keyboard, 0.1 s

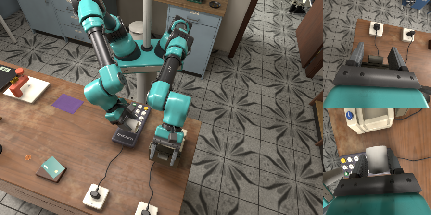R -81 733 469, 57 80 -18, -31 1 -95, 51. L 52 674 293, -24 64 -73, -95 0 31, 62. Camera 867, 6 80 60, 100 -7 0

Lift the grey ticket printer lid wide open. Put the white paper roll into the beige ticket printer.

R> d3 r1 x10 L> r5 w3
